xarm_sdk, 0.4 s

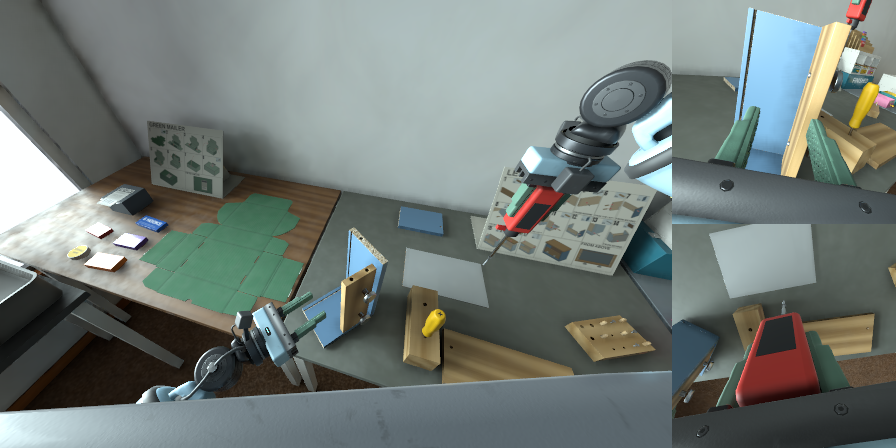R 439 -400 1127, 1 0 -100, -29 -96 -1, 42. L 360 34 929, 54 -84 0, -84 -54 1, 46. Base. Head -3 45. Camera 126 -4 1421, 71 -4 -70, -5 -100 0
right.set_servo_cartesian([439.0, -400.1, 1127.2, -179.6, -0.5, -16.8])
right.set_gripper_position(323)
left.set_servo_cartesian([359.6, 33.7, 928.7, 62.1, -89.6, 60.9])
left.set_gripper_position(357)
base.move(0.0, 0.0, 0.0)
head.move(-3.0, 44.6)

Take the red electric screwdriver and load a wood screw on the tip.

right.set_servo_cartesian([452.6, -308.5, 1166.0, -179.5, -0.5, -16.8])
right.set_gripper_position(248)
left.set_servo_cartesian([340.2, -2.3, 904.8, 59.2, -89.6, 60.5])
base.move(-0.2, -0.1, 0.0)
